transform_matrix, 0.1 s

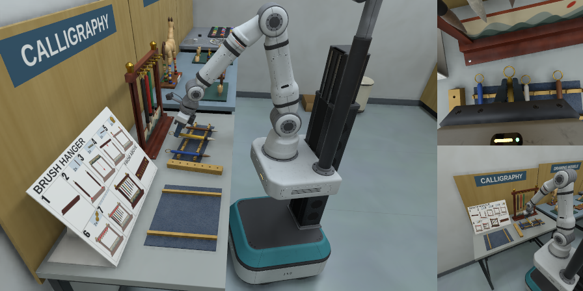R 512 -76 60, 36 -11 -93, -33 -94 -1, 11. Base. Camera 507 957 687, -14 -82 -56, -99 16 2
matrix: 0.874 -0.328 0.359 0.512 -0.308 -0.945 -0.112 -0.076 0.376 -0.013 -0.927 0.060; gripper: 0.011
base: 0.000 0.000 0.000

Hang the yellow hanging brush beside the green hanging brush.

matrix: 0.807 -0.322 0.495 0.519 -0.302 -0.945 -0.122 -0.083 0.507 -0.051 -0.860 0.089; gripper: 0.000
